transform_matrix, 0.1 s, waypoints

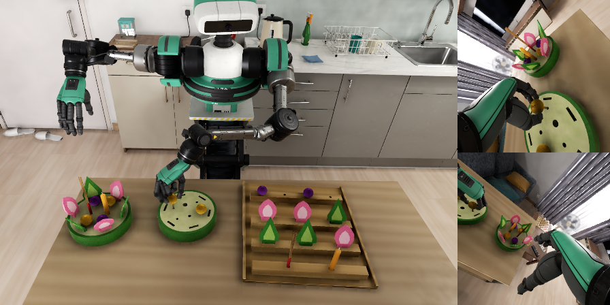R 392 -439 1092, 0 0 -100, 100 0 0, 96, tips 15 -12 123, 21 106 124, 4 106 125, -13 107 122, -28 104 102. L 544 -158 913, 20 7 -98, -35 94 0, 28, tips 15 -25 124, 24 -68 126, 7 -66 125, -10 -42 59, -22 -40 54. Base. Camera 1265 -19 1630, -80 4 -60, 2 100 3
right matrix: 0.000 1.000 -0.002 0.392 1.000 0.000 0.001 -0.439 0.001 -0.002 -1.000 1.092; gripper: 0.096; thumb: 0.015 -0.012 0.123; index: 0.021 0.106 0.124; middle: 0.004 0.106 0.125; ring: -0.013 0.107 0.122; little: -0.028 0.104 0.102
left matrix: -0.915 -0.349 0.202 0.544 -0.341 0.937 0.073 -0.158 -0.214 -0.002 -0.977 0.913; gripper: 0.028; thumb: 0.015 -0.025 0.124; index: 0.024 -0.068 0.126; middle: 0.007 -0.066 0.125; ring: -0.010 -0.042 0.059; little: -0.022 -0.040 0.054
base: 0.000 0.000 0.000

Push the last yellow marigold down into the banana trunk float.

right matrix: 0.000 1.000 -0.001 0.393 1.000 0.000 0.000 -0.438 0.000 -0.001 -1.000 1.093
left matrix: -0.915 -0.349 0.201 0.544 -0.341 0.937 0.072 -0.158 -0.214 -0.003 -0.977 0.911; gripper: 0.014; thumb: 0.016 -0.031 0.123; index: 0.023 -0.064 0.125; ring: -0.010 -0.042 0.060; little: -0.021 -0.040 0.055
base: 0.001 0.000 0.000
